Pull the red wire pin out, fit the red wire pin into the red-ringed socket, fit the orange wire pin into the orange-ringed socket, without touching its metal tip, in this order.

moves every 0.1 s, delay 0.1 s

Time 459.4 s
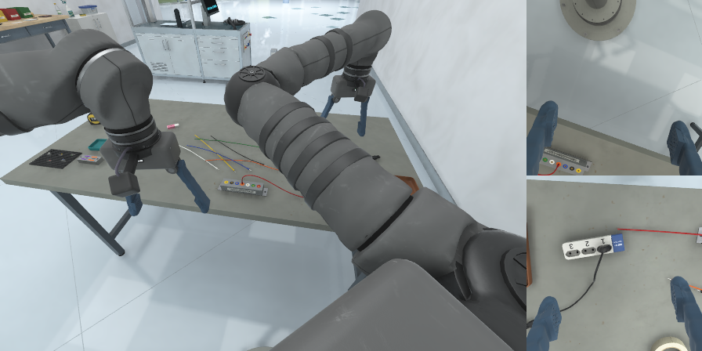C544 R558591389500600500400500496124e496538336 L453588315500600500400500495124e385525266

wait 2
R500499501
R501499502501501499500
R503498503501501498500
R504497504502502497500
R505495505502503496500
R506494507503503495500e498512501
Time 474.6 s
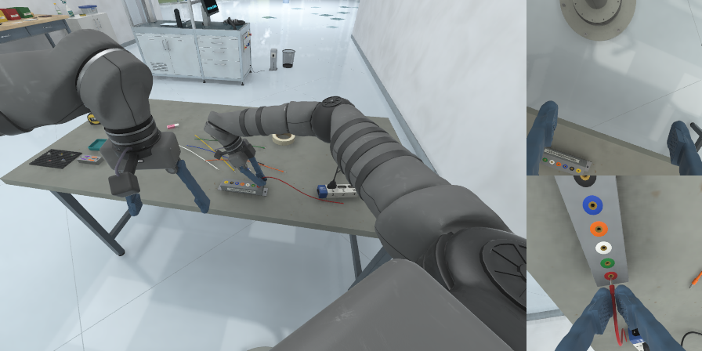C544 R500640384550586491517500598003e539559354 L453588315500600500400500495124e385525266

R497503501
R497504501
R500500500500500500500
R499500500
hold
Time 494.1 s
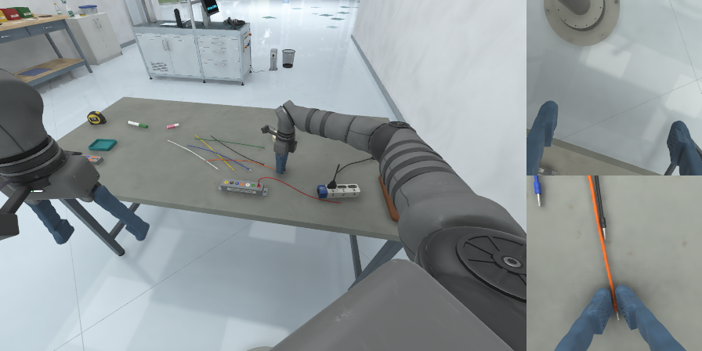C544 R518651413496600503547500588005e575571349 L427588300500600500400500495124e366526242

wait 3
R500503500
R500505500
hold
hold
R500505500500500500493
hold
hold
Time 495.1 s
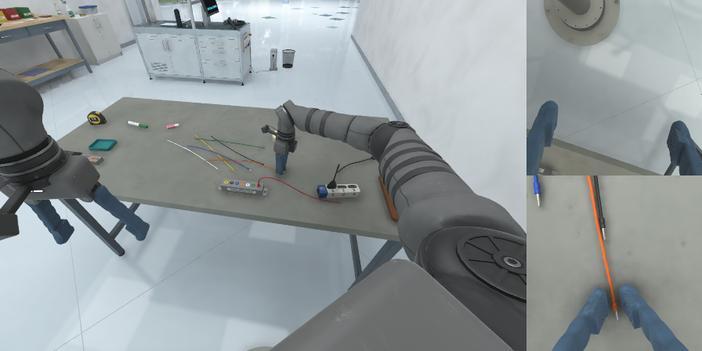C544 R518651413496600503547500588014e574571349 L427588300500600500400500495124e366526242

hold
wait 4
R501502500
R501500500
R501496500
R501491500
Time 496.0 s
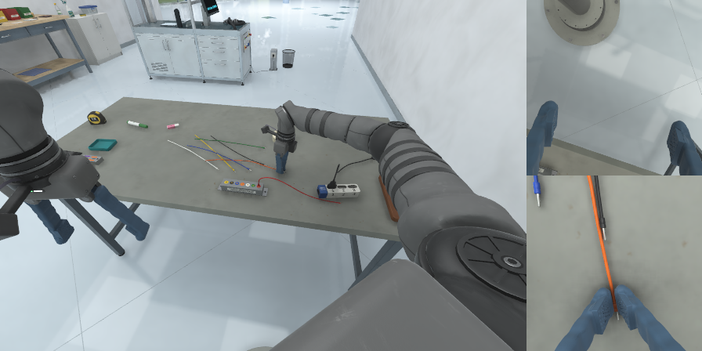C544 R518652413496600503547500588004e575571349 L427588300500600500400500495124e366526242

R500491500
hold
hold
R500499500
hold
hold
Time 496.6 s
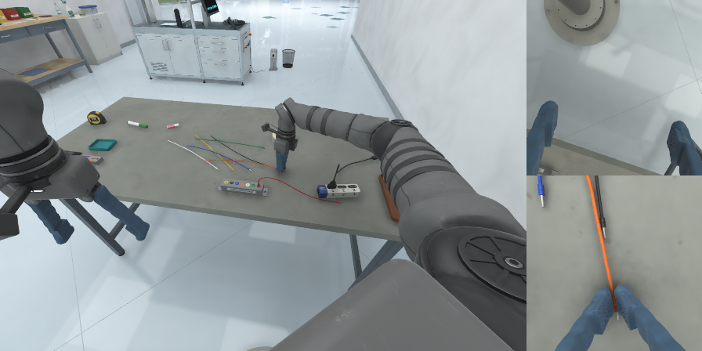C544 R518649413496600503547500588004e575570349 L427588300500600500400500495124e366526242

R493497497499507499500
R486494493498513498500
R479491489498519497500
R477489487498521497500
R475489485498523497500
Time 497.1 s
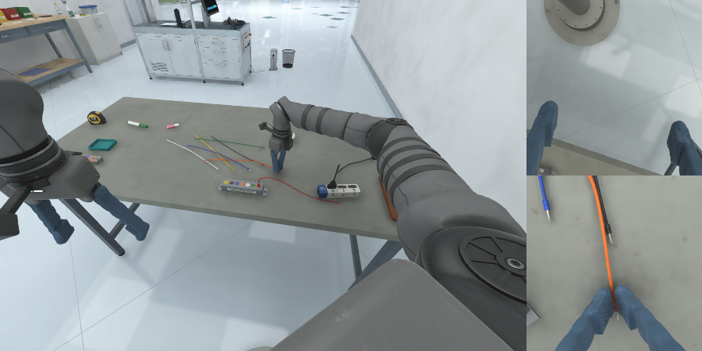C544 R514647411498600501559500581004e573569350 L427588300500600500400500495124e367526242

R473489484497524497500
R472490482497524498500
R471492481498524498500
R470495479499525499500
R469497477500525500500
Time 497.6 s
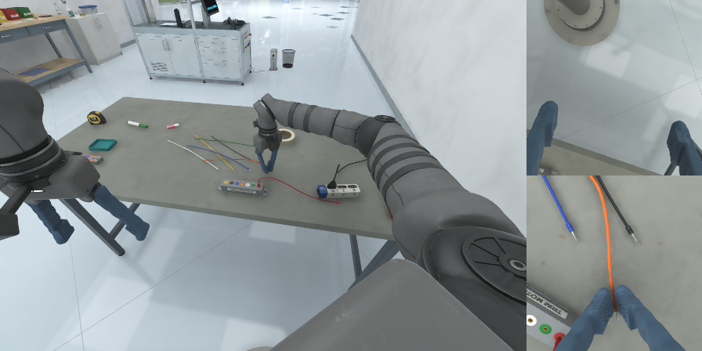C544 R503643404501600498582500557004e567569351 L427588300500600500400500495124e367526242

R469499475502525501500
R469500474502524501500
R469500473502523501500
R469500472502522501500
R470500471503521501500
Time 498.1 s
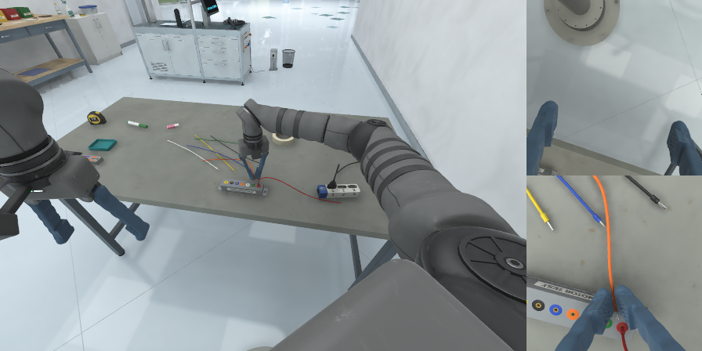C544 R490643394500600500597500526004e563571352 L427588300500600500400500495124e366526242

R471500471502519501500
R474500473502516501500
R477500476502513500500
R481500478502511500500
R482501479502510500500
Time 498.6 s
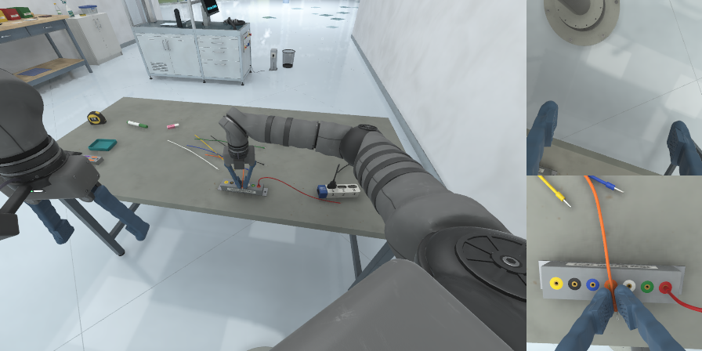C544 R480643383500600504600500502004e559574351 L427588300500600500400500495124e366526242

R486503483504508500500
R488504486506506500500
R491506490509505499500
R492506492510504499500
R495505494
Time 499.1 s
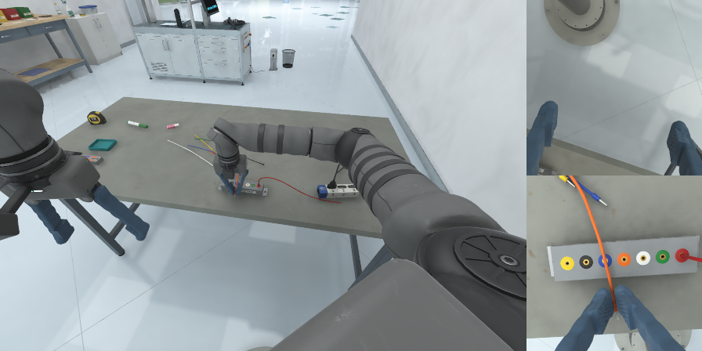C544 R474644377501599512600500492004e555577351 L427588300500600500400500495124e366526242

R498503497504501500500
hold
hold
hold
hold
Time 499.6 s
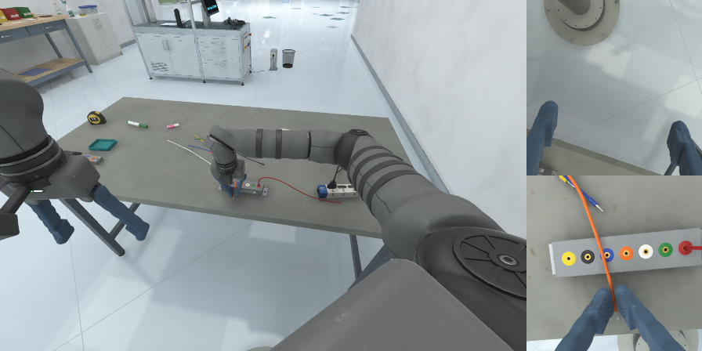C544 R474645376502599517600500490004e555577351 L427588300500600500400500495124e366526242

hold
hold
hold
R500500500500500500511
hold
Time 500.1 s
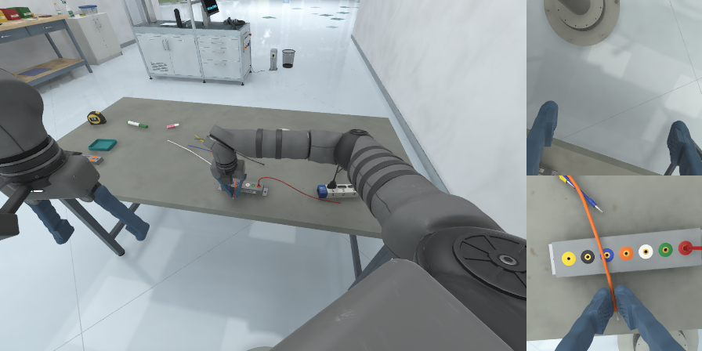C544 R474645376502599517600500490004e555577351 L427588300500600500400500495124e366526242

hold
hold
hold
hold
hold
hold
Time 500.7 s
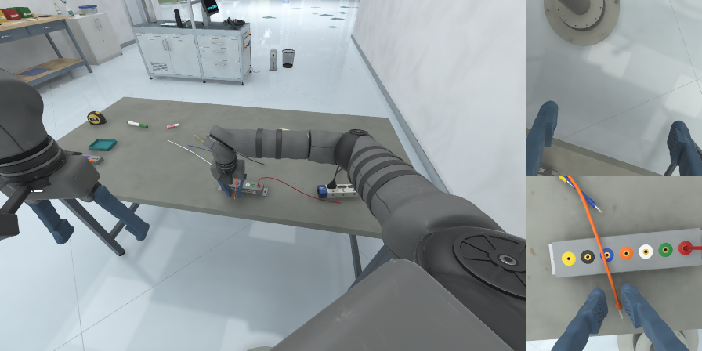C544 R474645376502599517600500490017e555577351 L427588300500600500400500495124e366526242

R500500500499500500500
R500501501494500500500
R500502502487500501500
R500503503482500502500
R500503503479500502500
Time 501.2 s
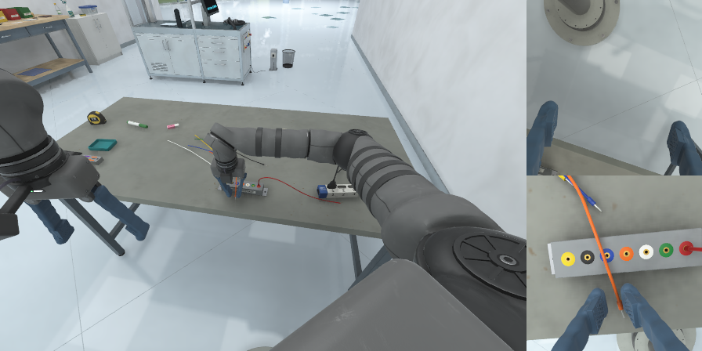C544 R474645376501599512600500490017e554577351 L427588300500600500400500495124e366526242

R500502503479500502500
R500502503479500502500
R500502503479500503500
R500501503480500503500
R500500502485500502500
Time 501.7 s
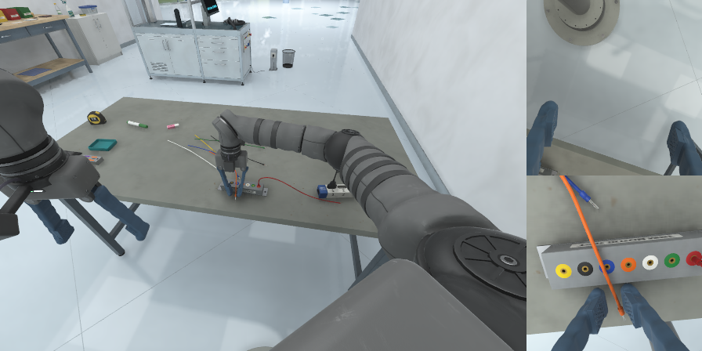C544 R474647377499598482600499490017e549577351 L427588300500600500400500495124e367526242

hold
hold
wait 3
R500500500500500500483
hold
hold
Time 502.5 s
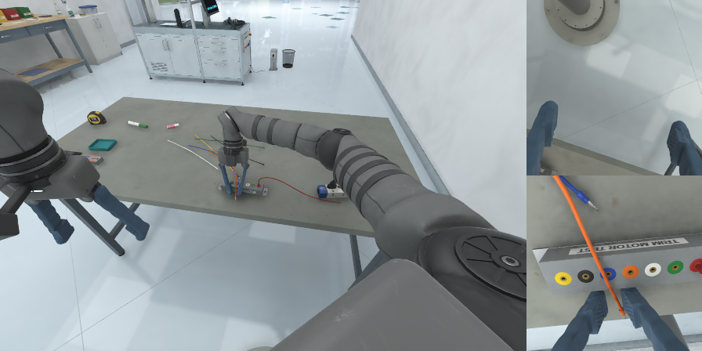C544 R474647378497595469600500490017e545577351 L427588300500600500400500495124e366526242

hold
hold
hold
hold
hold
